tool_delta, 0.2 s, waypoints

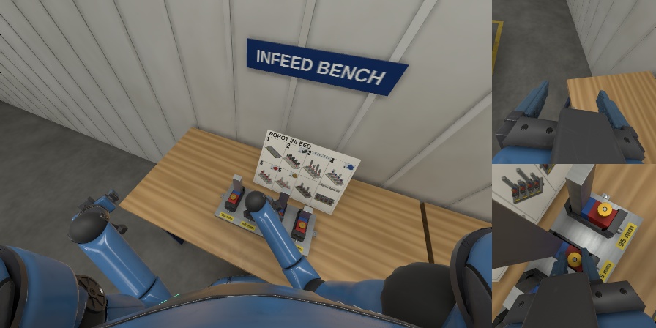R 141 764 304, 48 87 14, 29 -1 -96, 29. L -517 586 274, -56 60 57, 68 -5 73, 94. Base. Camera 851, 0 80 61, 100 0 0

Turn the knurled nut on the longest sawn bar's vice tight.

R499500499504499495513 L500500500 B500500500
